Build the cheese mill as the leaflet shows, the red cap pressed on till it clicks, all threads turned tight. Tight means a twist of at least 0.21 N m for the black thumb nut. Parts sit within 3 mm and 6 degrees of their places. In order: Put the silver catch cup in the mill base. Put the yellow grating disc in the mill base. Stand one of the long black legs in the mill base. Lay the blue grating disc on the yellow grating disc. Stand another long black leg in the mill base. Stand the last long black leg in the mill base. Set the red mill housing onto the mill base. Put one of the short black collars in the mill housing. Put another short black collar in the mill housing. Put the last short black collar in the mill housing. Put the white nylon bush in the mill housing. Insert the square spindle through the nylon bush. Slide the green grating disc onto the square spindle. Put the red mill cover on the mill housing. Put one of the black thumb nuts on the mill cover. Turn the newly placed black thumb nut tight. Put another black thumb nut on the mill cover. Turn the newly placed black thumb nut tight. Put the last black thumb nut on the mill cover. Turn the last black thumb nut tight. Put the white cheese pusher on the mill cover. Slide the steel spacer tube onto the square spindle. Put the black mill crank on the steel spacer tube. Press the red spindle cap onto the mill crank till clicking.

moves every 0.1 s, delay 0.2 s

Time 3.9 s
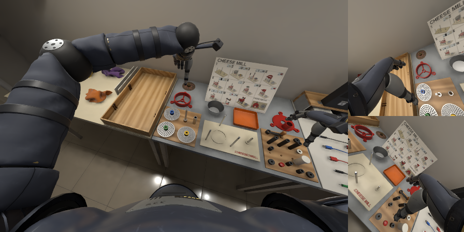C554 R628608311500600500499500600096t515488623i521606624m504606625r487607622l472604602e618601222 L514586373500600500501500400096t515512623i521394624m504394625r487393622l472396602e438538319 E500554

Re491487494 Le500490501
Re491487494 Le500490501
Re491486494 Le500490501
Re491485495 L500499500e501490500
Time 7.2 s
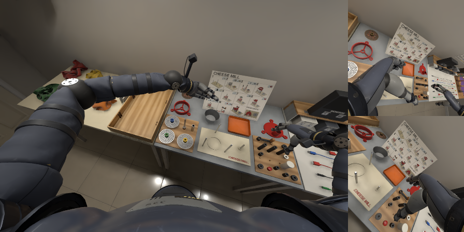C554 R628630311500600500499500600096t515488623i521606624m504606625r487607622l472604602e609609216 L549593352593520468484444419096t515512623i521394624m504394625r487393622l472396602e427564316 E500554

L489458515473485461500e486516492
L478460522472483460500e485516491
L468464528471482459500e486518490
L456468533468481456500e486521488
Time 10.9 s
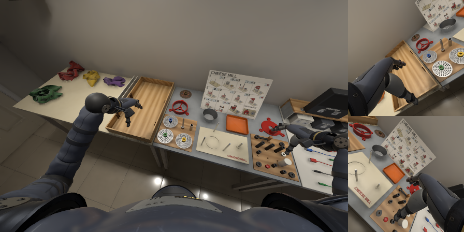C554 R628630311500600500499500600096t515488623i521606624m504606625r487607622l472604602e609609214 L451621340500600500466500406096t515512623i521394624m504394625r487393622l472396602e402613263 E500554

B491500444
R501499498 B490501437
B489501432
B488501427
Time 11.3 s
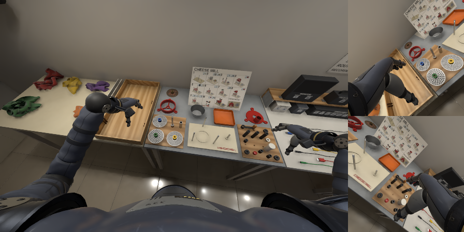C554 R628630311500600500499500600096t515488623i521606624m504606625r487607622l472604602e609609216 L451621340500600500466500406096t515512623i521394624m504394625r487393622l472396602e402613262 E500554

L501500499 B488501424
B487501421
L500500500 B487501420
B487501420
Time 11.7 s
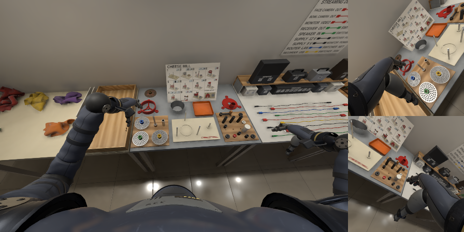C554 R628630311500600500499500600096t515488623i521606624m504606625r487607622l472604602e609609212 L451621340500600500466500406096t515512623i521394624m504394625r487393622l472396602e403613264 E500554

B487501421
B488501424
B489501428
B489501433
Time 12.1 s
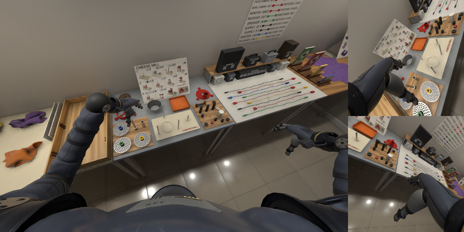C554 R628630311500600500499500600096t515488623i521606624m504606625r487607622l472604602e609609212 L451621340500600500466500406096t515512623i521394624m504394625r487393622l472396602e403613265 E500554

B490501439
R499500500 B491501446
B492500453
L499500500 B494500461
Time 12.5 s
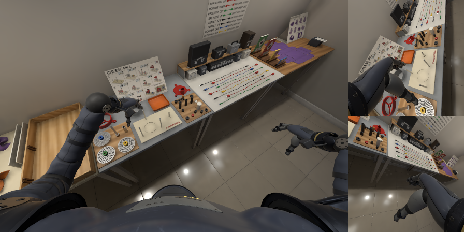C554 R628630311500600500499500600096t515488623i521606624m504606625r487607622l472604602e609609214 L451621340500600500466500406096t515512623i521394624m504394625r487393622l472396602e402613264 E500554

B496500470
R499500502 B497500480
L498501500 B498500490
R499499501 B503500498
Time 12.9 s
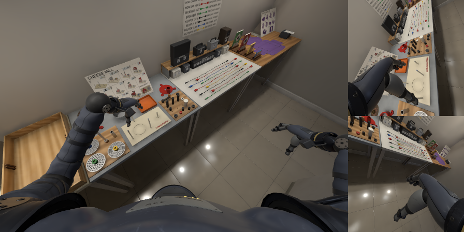C554 R628630311500600500499500600096t515488623i521606624m504606625r487607622l472604602e609609216 L451621340500600500466500406096t515512623i521394624m504394625r487393622l472396602e401613263 E500554

B513500500
R499500502 B525500500
L500502505 B537500500
B548500500
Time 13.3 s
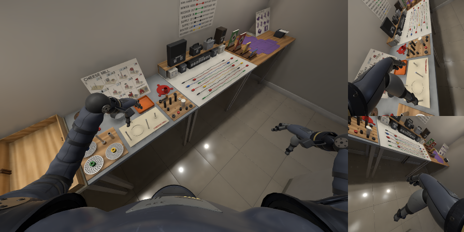C554 R628630312500600501499499600096t515488623i521606624m504606625r487607622l472604602e609609220 L451621341500600500466500406096t515512623i521394624m504394625r487393622l472396602e402613266 E500554

B556500500
B561500500
B563500500
B562500500
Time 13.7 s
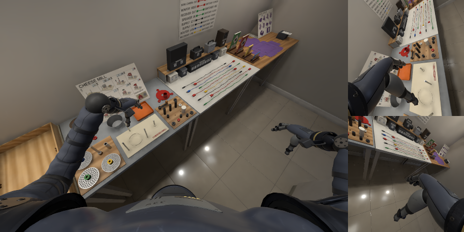C554 R628630311500600500499500600096t515488623i521606624m504606625r487607622l472604602e609609220 L451621340500600500466500406096t515512623i521394624m504394625r487393622l472396602e401613265 E500554

B559500500
B554500500
B546500500
B535500500
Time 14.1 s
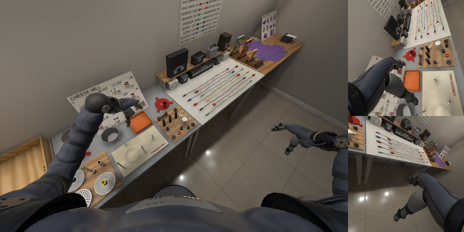C554 R628630311500600500499500600096t515488623i521606624m504606625r487607622l472604602e609609219 L451621340500600500466500406096t515512623i521394624m504394625r487393622l472396602e401613264 E500554

B523500500
B511500500
B503500505
B499500515
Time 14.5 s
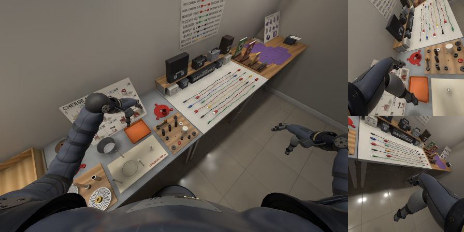C554 R628630311500600499499501600096t515488623i521606624m504606625r487607622l472604602e609609215 L451621340500600499466499406096t515512623i521394624m504394625r487393622l472396602e401613261 E500554

B499500529
R498500502 L498500501 B499500541
B499500552
L498501501 B499500561
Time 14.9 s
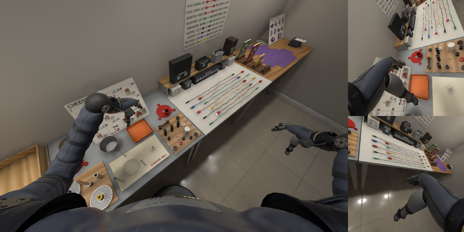C554 R628630312500600500499500600096t515488623i521606624m504606625r487607622l472604602e609609219 L451621340500600500466500406096t515512623i521394624m504394625r487393622l472396602e400613261 E500554

R499499500 B500500568
L499499498 B499500572
B499500575
B499500576
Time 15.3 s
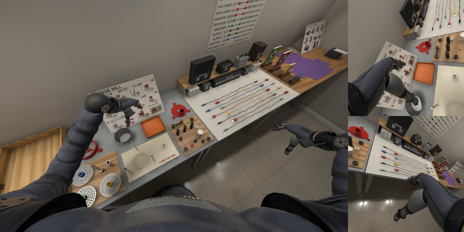C554 R628630312500600500499500600096t515488623i521606624m504606625r487607622l472604602e609609220 L451621340500600500466500406096t515512623i521394624m504394625r487393622l472396602e400613259 E500554

B499500574
B499500570
L500500499 B499500565
B499500557
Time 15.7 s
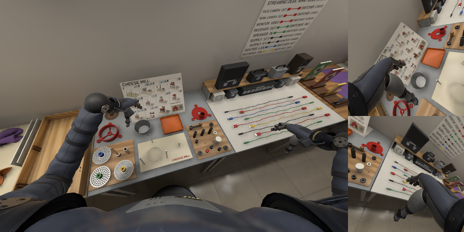C554 R628630312500600500499500600096t515488623i521606624m504606625r487607622l472604602e609609219 L450621340500600500466500406096t515512623i521394624m504394625r487393622l472396602e400613259 E500554

B500500547
L501500500 B500500535
R501501500 B500500523
R501501499 B500500510
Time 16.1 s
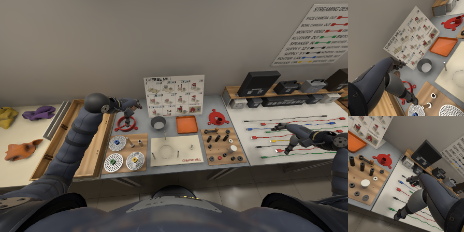C554 R628630312500600500499500600096t515488623i521606624m504606625r487607622l472604602e610609218 L451621340500600500466500406096t515512623i521394624m504394625r487393622l472396602e401613261 E500554

R502500498 L502499500
hold
hold
hold
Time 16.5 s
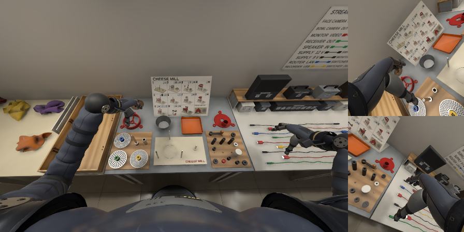C554 R628630311500600500499500600096t515488623i521606624m504606625r487607622l472604602e609609216 L451621340500600500466500406096t515512623i521394624m504394625r487393622l472396602e401613262 E500554

R499500500
hold
hold
hold
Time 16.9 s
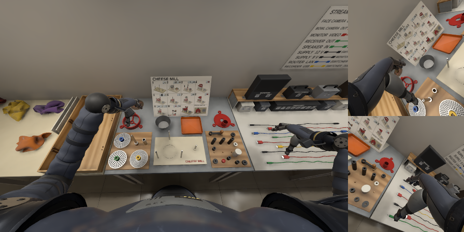C554 R628630311500600500499500600096t515488623i521606624m504606625r487607622l472604602e609609216 L451621340500600500466500406096t515512623i521394624m504394625r487393622l472396602e401613262 E500554

Ri500501500
Rt500495498i500507497m500503498r500501499
Rt500487494i500513494m500511494r500507496l500503498
Rt500480488i500523485m500515490r500514492l499509493
Rt500481486i500521484m500520485r500516490l498517486
Rt498489490i500511490m500514489r500516488l498518483
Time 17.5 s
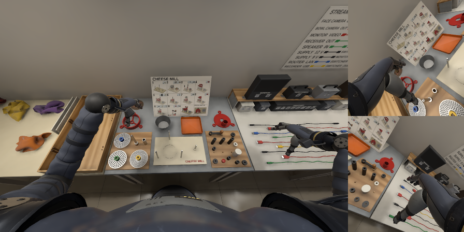C554 R628630311500600500499500600096t515476618i521618619m504616620r487613618l472607601e609609216 L451621340500600500466500406096t515512623i521394624m504394625r487393622l472396602e401613262 E500554

Rt500495495i500504495m500509493l498513487
Rt500498497r500507493
Rr500503497l499503496
hold
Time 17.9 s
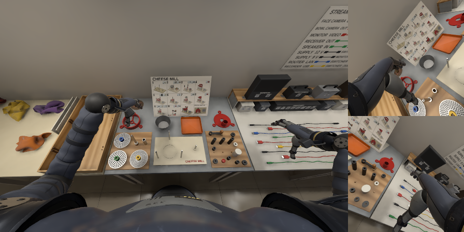C554 R628630311500600500499500600096t515465608i521629608m504630609r487629606l470624585e609609216 L451621340500600500466500406096t515512623i521394624m504394625r487393622l472396602e401613262 E500554

Li501500500r500505501
Lm501500500r500528499l501515506
Li502500500m502500500r501560478l505546502
Lr502559452l507563478
Lr504535447l506548454
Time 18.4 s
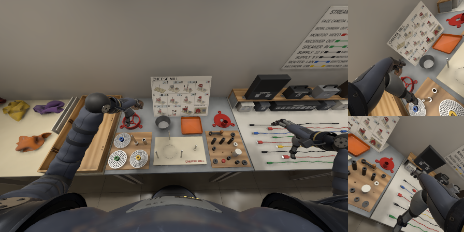C554 R628630311500600500499500600096t515464606i521630607m504630608r487630605l470624585e609609216 L451621340500600500466500406096t515512623i522395624m504394625r487411622l472404606e401613262 E500554

Ll503520458
Lr500500488l501502479
Lr500500497l500499493
R496501501t500505505i500494505m500493506r500494506l502495506 L500503497500501500500t500494501i501510501m500507500
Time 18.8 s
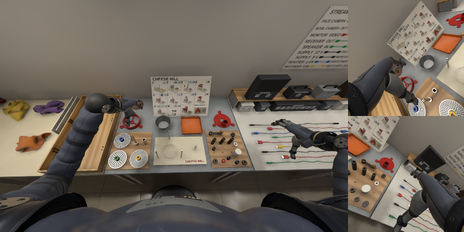C554 R628630311500600500499500600096t515464606i521630607m504630608r487630605l470624585e609609216 L451621340500600500466500406096t515512623i523394624m506394625r490460568l478462564e401613262 E500554

R486503505500498500500t500511509m500489509r500489509 L499511491500504500500t500488501i501515501m500512500
R474505510500496500500i500494505m500495505r500495504l502495506 L497521484500508500500t500488501i500514500m500512500
R462507515500495500500t500502502i500494504m500495504r500494504l501497503 L496531476500512500500t500487500i500511500m500512500
R453509518500494500500t500499500i500495504l500498502 L496538470500515500500t500488500i500512500m500512500
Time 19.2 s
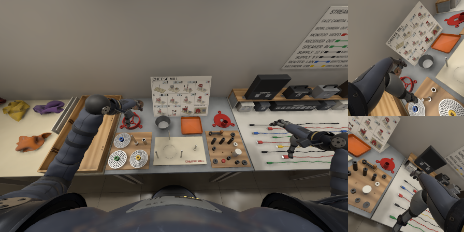C554 R624631313500600500497500600096t515471612i521624612m504623615r487623611l471619591e608610217 L451624337500600500462500407084t515504624i524407625m506403625r490460566l478461560e399613256 E500554

R450510518500493500500t500499499 L495541468500516500500t500487500i500513500m500512500
R450510519501493500500t500501501r500499501 L495542468500516500500t500487500i500511500m500512500
R450511519501493500500m500499500e487513519 L496542469500516499500t500490500i500505500m500510500
R450511519500493500500e485514522 L497543470500515499500t500497500i500503500m500505500
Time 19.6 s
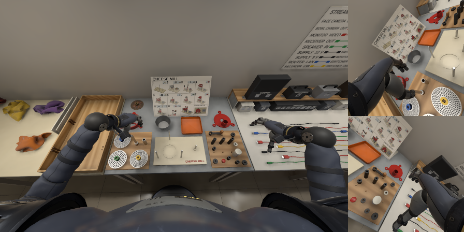C554 R604635320500600500488500599096t515472614i521619616m504620617r487620613l472616593e606614223 L449641325499600500443499418054t515489624i524422625m506417625r490460566l478461560e392610239 E500554

R450511520500493501500t500502501 L496544471500514500500t500498500i500501500m500503500
R450511520500493501500 L496543473500514500500t500497500i500503500m500502500l501499499
R450511519500494500500 L497540476500512500500t500499500i500501500e497495487
R451512519501494500500 L498534482500509500500t500495499i500502499m500503499
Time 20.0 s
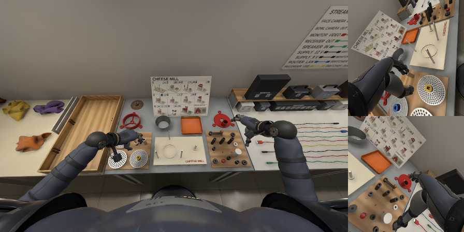C554 R582640329500600500477500597096t515474615i521619616m504619617r487620614l472616593e599619234 L448660311500600500426500433042t515482624i524426625m506425625r490460566l478461560e387605229 E500554

R451512519501493500500 L499525489500505500500t499500500i500499500m501500500
R450511519500493501500 L499516495500502500500t500501500
R450511519500493501500 L500507499
R450512519501493500500e470508523 Lt500501500m500499500
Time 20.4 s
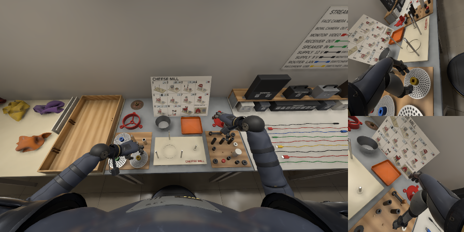C554 R560645337500600500468500595096t515475615i521619616m504619617r487620614l472616593e589624245 L447673305500600500418500442037t515479624i524427625m506427625r490460566l479461559e388605226 E500554

R450512519501493500500 L500500500
R450512519501493500500
R451512519501493500500e477500525
R450512519500494501500e489494530
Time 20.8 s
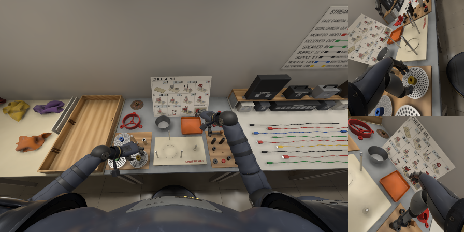C554 R538651345500600500458500591096t515475615i521619616m504619617r487620614l472616593e577626256 L447674304500600500418500442040t515481624i524426625m507426625r490460566l479461559e388606226 E500554

R451513519500494501500e498489536
R452514519500493501500e498485539
R452514518500493501500e494483540
R451514518501494501500e485483537
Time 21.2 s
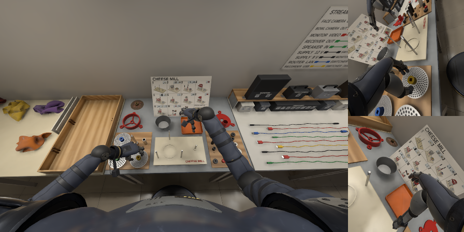C554 R516656354500600500449501586096t515475615i521619616m504619617r487620614l472616593e573622271 L447674305500600500418500442040t515481624i524426625m507425625r490460566l479461559e388606226 E500554

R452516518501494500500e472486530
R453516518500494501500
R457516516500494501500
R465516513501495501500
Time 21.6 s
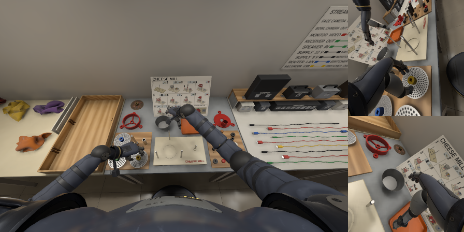C554 R495663362501600500440501580096t515475615i521619616m504619617r487620614l472616593e561615285 L447674304500600500418500442040t515481624i524426625m507425625r490460566l479461559e388606226 E500554

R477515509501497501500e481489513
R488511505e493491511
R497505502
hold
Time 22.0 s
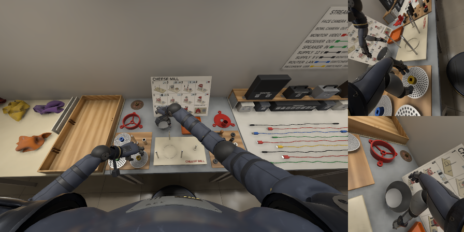C554 R482670367501600500435500576096t515475615i521619616m504619617r487620614l472616593e552610291 L447674304500600500418500442040t515481624i524426625m507425625r490460566l479461559e388606226 E500554

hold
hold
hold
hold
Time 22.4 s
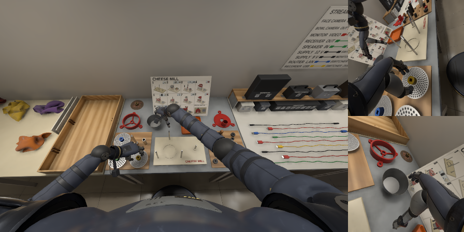C554 R481670367500600500436500577096t515475615i521619616m504619617r487620614l472616593e551610291 L447674305500600500418500442040t515481624i524426625m507425625r490460566l479461559e388606226 E500554

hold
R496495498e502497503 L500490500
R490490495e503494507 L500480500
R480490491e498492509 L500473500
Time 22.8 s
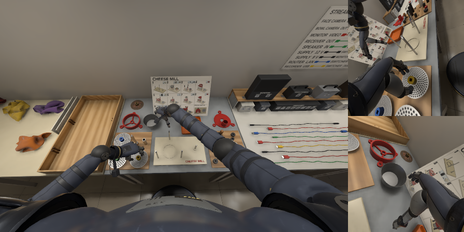C554 R480670366500600500436500577096t515475615i521619616m504619617r487620614l472616593e552610292 L447673304500600500418500442040t515481624i524426625m507425625r490460566l479461559e387605226 E500554

R473495486e492492508 L501470500500501500500
R471501486e488492507 L500475500
R475506488e487493505 L500483500
R485508493e490495503 L500492501
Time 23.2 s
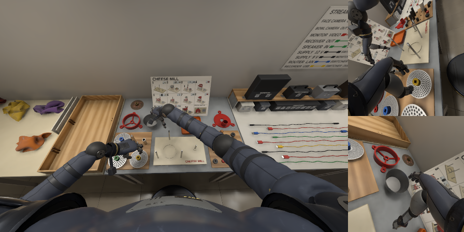C554 R471667362500600500436500577096t515475615i521619616m504619617r487620614l472616593e549606295 L447662305500600500418500443040t515481624i524426625m507425625r490460566l479461559e383601227 E500554

R492508496e493497502
R498505498 L501500500
hold
R500500500
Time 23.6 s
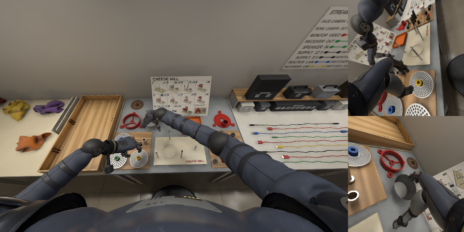C554 R466671359500600500436500577096t515475615i521619616m504619617r487620614l472616593e546605296 L447659305500600500418500443040t515481624i524426625m507425625r490460566l479461559e383601227 E500554

hold
hold
B501500500
B509500500
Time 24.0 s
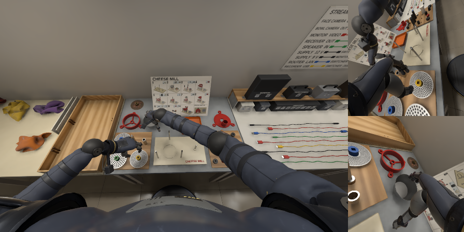C554 R465671359500600500436500577096t515475615i521619616m504619617r487620614l472616593e546605296 L447659305500600500418500443040t515481624i524426625m507425625r490460566l479461559e383600227 E500554

B522500500
B529500500
B526500500
hold
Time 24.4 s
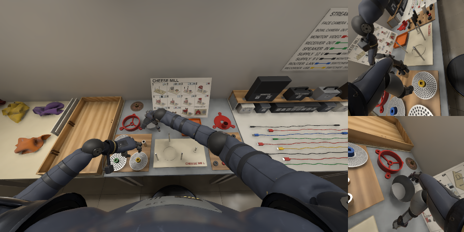C554 R465670360500600501436499577096t515475615i521619616m504619617r487620614l472616593e546605297 L447659305500600501418500443040t515481624i524426625m507425625r490460566l479461559e383601229 E500554

hold
hold
hold
hold
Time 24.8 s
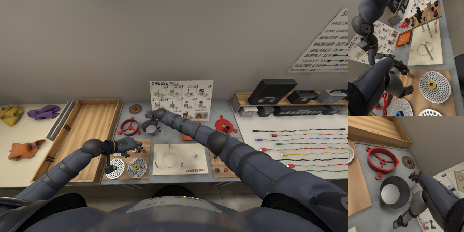C554 R465671358500600500436500577096t515475615i521619616m504619617r487620614l472616593e546605294 L447659304500600500418500443040t515481624i524426625m507425625r490460566l479461559e383600226 E500554

hold
hold
hold
hold
